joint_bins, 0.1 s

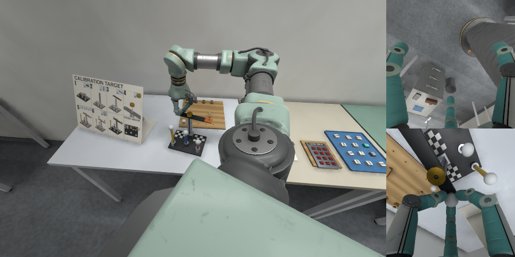R joints 75 83 -76 108 -127 108 126, 387 -484 188, 1 0 -100, 72 70 1, 17, tips 0 -15 145, 15 9 145, -15 9 145. L joints 123 56 -86 117 -111 139 -76, 360 276 429, 0 0 -100, 0 -100 0, 142, tips 0 82 147, 71 -41 147, -71 -41 147. Torso joints 414. Base. Head -59 48. Camera 65 -65 648, 34 -57 -75, -86 -52 0

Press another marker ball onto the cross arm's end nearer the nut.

130 128 129 128 127 132 126 4 128 128 128 128 128 128 128 128 128 128 128 128 128 128 128 128 255 128 128 128 128 128 128 128 128 128 128 128 128 128 128 128
